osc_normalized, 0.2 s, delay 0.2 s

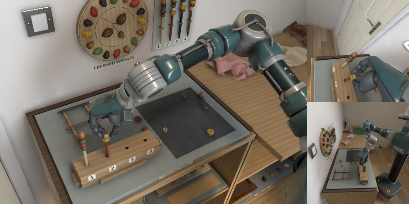R 578 -1 173, 0 0 -100, 96 27 0, 17, tips 15 29 124, 24 62 126, 6 61 125, -10 42 56, -22 42 51. Base. Camera 224 427 785, 33 -66 -67, -87 -49 5

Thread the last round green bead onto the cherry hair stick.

[0.001, 0.001, 0.026, 0.000, 0.000, 0.000, 0.59, 0.000, 0.000, 0.000, 0.001, -0.007, 0.001, 0.000, 0.000, 0.000, 0.007, -0.014, 0.010, 0.001, -0.002, 0.008, 0.000, 0.000, 0.000]
